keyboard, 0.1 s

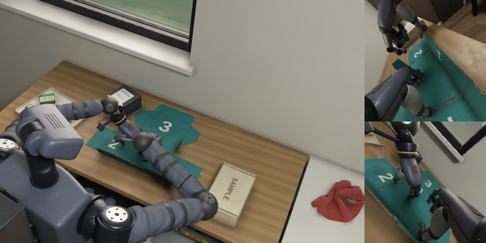R -35 1285 1119, 5 100 7, 19 -7 98, 34, tips 15 13 110, 15 82 112, 6 44 75, -10 40 66, -21 39 59. L -109 1364 1208, 2 100 2, -91 1 40, 74, tips 8 -2 124, 19 -91 125, 3 -91 125, -12 -84 122, -28 -87 110. Base. Camera 2160, 6 70 71, 100 -8 0

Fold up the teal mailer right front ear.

R> d11 r2 s9 k1 q8 l1 z4 thumb 0 -1 2 index 0 1 2 L> x15
